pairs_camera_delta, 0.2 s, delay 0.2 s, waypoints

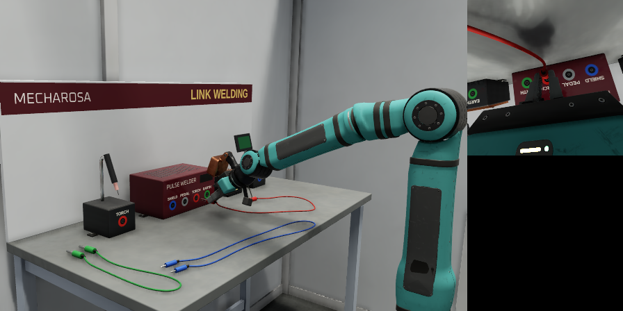R -71 148 1481, -64 54 54, -58 13 -81, 14. Base. Camera 452, 2 -99 -17

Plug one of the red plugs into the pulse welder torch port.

position x=-2 y=+1 z=+2 rotation rx=+0.0 ry=+0.1 rz=+0.2 grip=-14 | base forward=+0 left=+0 turn_left=+0.0
